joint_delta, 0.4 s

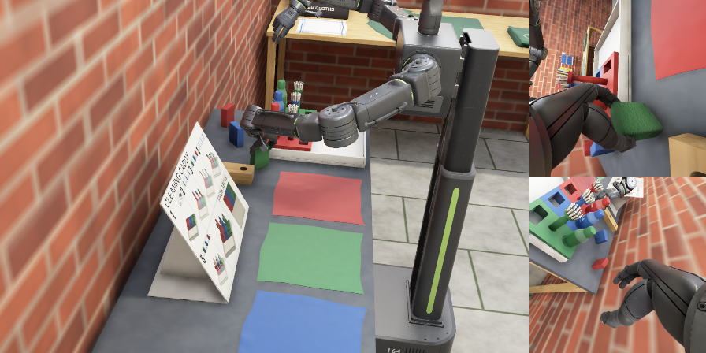R joints 91 76 -79 95 109 -61 -64, 545 -364 272, 40 -13 -91, 32 95 0, 50, tips 12 8 104, 20 70 106, 6 71 105, -8 34 55, -18 32 50. L joints 72 47 -88 82 127 -61 -125, 530 151 68, 37 -34 -87, 67 75 -1, 57, tips 13 -6 105, 20 -76 105, 5 -76 105, -8 -34 52, -17 -33 47. Torso joints 761. Base. Camera 292 1920 996, 11 -86 -50, -99 -15 4

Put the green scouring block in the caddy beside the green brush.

R499500500500500501500501t500499500i500500500m500501501r500500500l500500500 L510504496507503498506485t501484499i499508500m500507499r500500497l500500497 B500500500
